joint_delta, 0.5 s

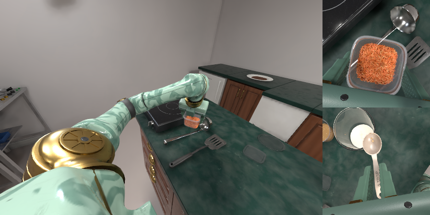R joints 138 23 -101 99 -115 128 79, 445 -127 371, 20 -28 -94, -81 -59 1, 12. L joints 63 57 -41 114 112 -139 -61, 497 354 196, 32 18 -93, 44 -90 -2, 77. Torso joints 337. Base. Head 55 32. Camera 118 74 535, 49 69 -53, 82 -57 0

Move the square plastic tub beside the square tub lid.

R501501500500500500500496 L574319374469474477575498 B500500500 E500500
